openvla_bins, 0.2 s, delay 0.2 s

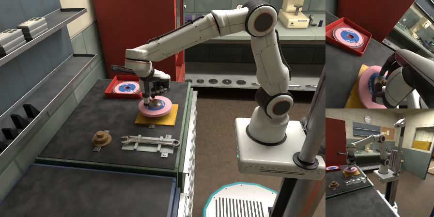R -48 -33 1092, 4 82 57, 35 -55 76, 12, tips 24 43 155, 25 90 156, 9 61 105, -14 57 93, -30 55 85. Base. Camera 667, -5 -82 -57

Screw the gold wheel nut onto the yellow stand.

145 130 125 128 128 128 20 128 128 128 128 128 128 128 128 128 128 128 128 128 128 128 129 128 128
